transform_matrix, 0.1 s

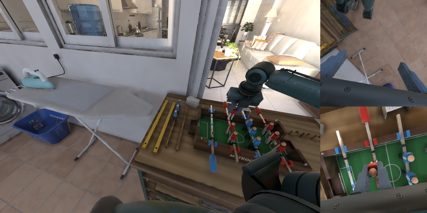R 367 -510 133, 19 -17 -97, -65 -76 0, 16. L 266 231 394, 0 0 -100, 0 100 0, 110. Base. Head -22 38. Camera 109 -32 482, 73 -30 -61, -37 -93 0
right matrix: 0.735 -0.651 0.192 0.367 -0.629 -0.759 -0.167 -0.510 0.254 0.001 -0.967 0.133; gripper: 0.016
left matrix: -1.000 -0.001 0.000 0.266 -0.001 1.000 0.000 0.231 0.000 0.000 -1.000 0.394; gripper: 0.110
base: 0.000 0.000 0.000
head: -0.384 0.661

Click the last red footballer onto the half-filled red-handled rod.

right matrix: 0.735 -0.650 0.190 0.366 -0.629 -0.760 -0.167 -0.512 0.253 0.003 -0.967 0.130; gripper: 0.000
left matrix: -1.000 -0.001 0.000 0.266 -0.001 1.000 0.000 0.232 0.000 0.000 -1.000 0.394
head: -0.382 0.661
